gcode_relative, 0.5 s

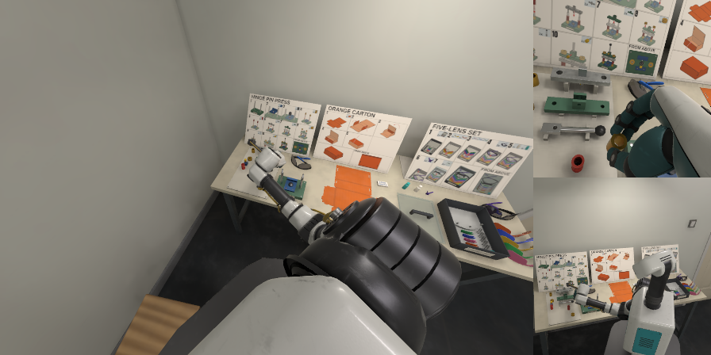R 487 -461 120, 35 4 -94, 13 -99 1, 13, tips 15 32 124, 23 59 125, 6 60 125, -10 43 56, -22 42 51. Base. Head -41 51. Camera 48 -55 763, 47 -41 -78, -66 -75 0

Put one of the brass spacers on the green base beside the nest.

G91 G1 X-60.4 Y-20.8 Z42.2 A0.4 B0.2 C-5.7 S0.0
